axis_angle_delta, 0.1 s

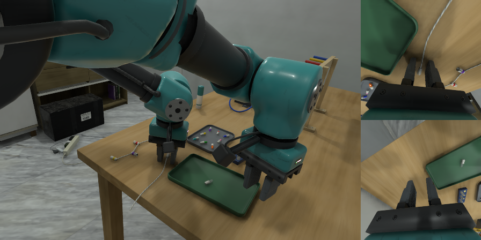R 829 -224 881, 2 0 -100, -1 100 0, 26. L 802 40 794, -1 1 -100, -70 71 1, 24. Camera 493 -392 1172, 56 70 -45, 80 -59 8

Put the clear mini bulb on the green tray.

right position: 0.0 0.0 0.0; rotation: 0.80 -0.56 -0.21 0.1
left position: 0.0 0.0 0.2; rotation: -0.66 -0.55 -0.52 0.1
